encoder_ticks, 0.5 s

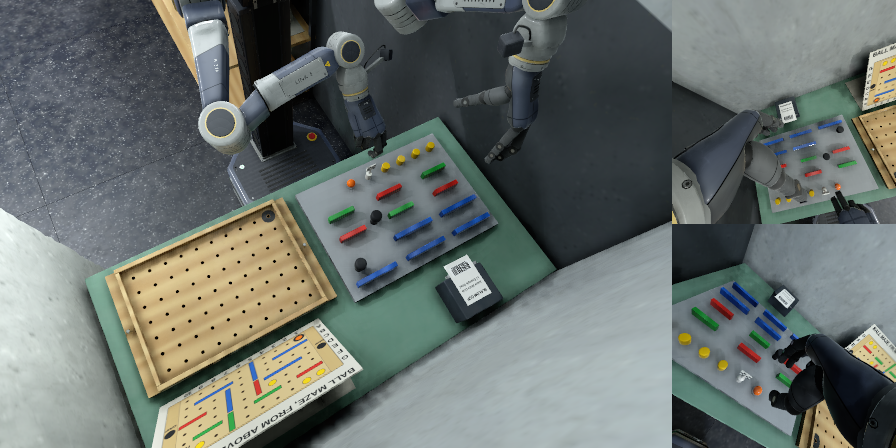R joints 11 72 -81 105 37 -98 79, 450 29 209, 0 0 -100, 100 8 0, 45, tips 15 17 124, 24 77 125, 6 77 125, -10 40 66, -21 39 60. L joints -16 107 45 26 -43 -105 14, 648 97 464, -30 -29 -91, -93 -13 34, 96, tips 15 12 123, 21 -106 124, 4 -106 125, -13 -107 122, -28 -104 102. Torso joints 620. Base. Camera 866 -382 1035, -29 26 -92, 50 86 8
2178,2871,1125,3242,2473,936,2948,45,15,17,124,24,77,125,6,77,125,-10,40,66,-21,39,60,1864,3262,2562,2347,1554,850,2202,96,15,12,123,21,-106,124,4,-106,125,-13,-107,122,-28,-104,102,620,0,0,2048

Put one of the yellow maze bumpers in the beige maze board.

2167,2872,1126,3225,2474,940,2944,45,15,17,124,23,77,125,6,77,125,-10,40,66,-21,39,60,1880,3264,2570,2329,1557,859,2201,96,15,12,123,21,-106,124,4,-106,125,-13,-107,122,-28,-104,102,620,28,37,2092
